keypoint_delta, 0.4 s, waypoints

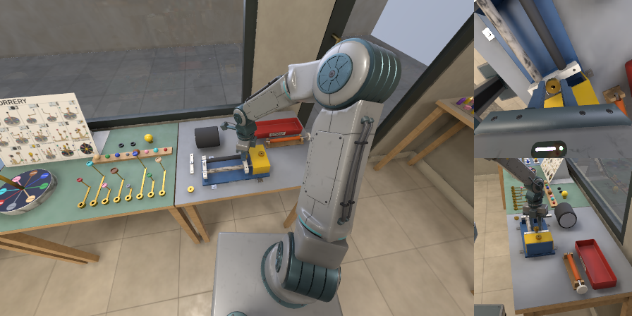R 33 601 490, 1 100 0, 26 0 97, 28. Base. Camera 695, 0 79 62, 100 0 0

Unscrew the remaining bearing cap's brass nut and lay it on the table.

R500499500525500529475501468 B500500500
